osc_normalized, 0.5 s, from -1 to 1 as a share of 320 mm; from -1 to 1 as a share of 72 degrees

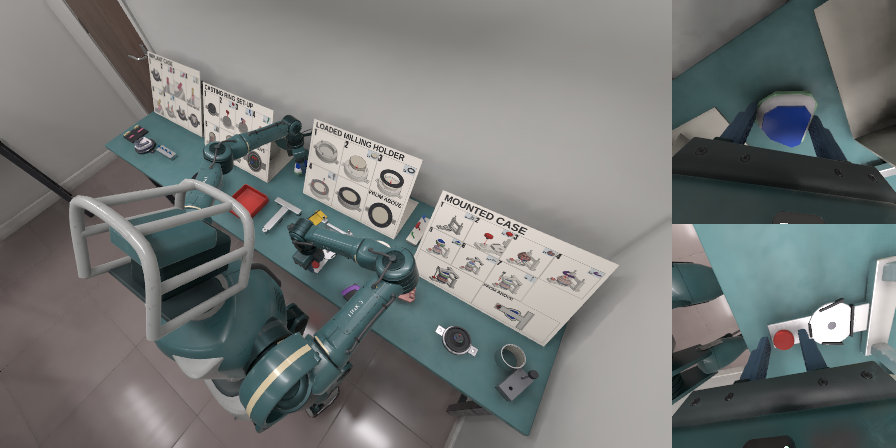R 303 62 38, 1 0 -100, 98 18 1, 40. L 574 452 30, 0 0 -100, -50 -87 0, 71. Base. Camera 122 -375 947, 31 46 -83, 72 -69 -11

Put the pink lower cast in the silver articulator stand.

[0.047, -0.084, 0.141, -0.002, 0.006, -0.245, -0.50, -0.021, -0.004, 0.217, 0.000, 0.000, 0.000, -0.04, 0.000, 0.000, 0.000]
